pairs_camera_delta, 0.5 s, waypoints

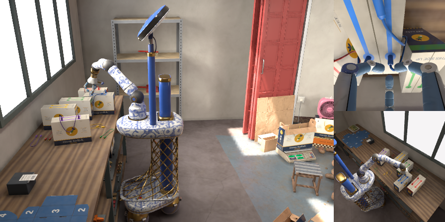R -702 -173 2732, -29 89 34, -47 17 -86, 23, tips 0 -20 132, 18 9 133, -16 9 133. Base. Camera 1039, -1 -93 -36

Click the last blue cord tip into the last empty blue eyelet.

position x=+28 y=-48 z=-6 grip=-3 thumb thumb_x=+0 thumb_y=+1 thumb_z=+0 index index_x=-2 index_y=+0 index_z=+0 middle middle_x=+0 middle_y=+0 middle_z=+0 | base forward=+0 left=+0 turn_left=+0.0
